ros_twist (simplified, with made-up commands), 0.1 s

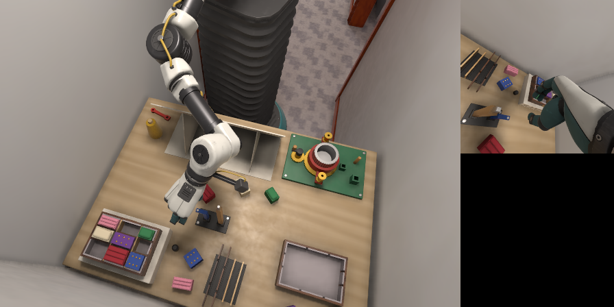R 281 -773 213, -19 -1 -98, 5 -100 1, 35, tips 15 22 124, 24 71 126, 7 71 126, -10 40 66, -22 39 59. Base. Camera 491 -865 953, -25 36 -90, 82 57 -1

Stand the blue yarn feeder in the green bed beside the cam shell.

twist: {linear: {x: 0.018, y: 0.034, z: -0.142}, angular: {x: 0.30, y: -0.35, z: 0.49}}
gripper: {position: 0.035}
thumb: {thumb_x: 0.000, thumb_y: 0.000, thumb_z: 0.000}
index: {index_x: 0.000, index_y: 0.000, index_z: 0.000}
middle: {middle_x: 0.000, middle_y: 0.000, middle_z: 0.000}
ring: {ring_x: 0.000, ring_y: 0.000, ring_z: 0.000}
little: {little_x: 0.000, little_y: 0.000, little_z: 0.000}
cmd_vel: {linear: {x: 0.000, y: 0.000}, angular: {z: 0.00}}
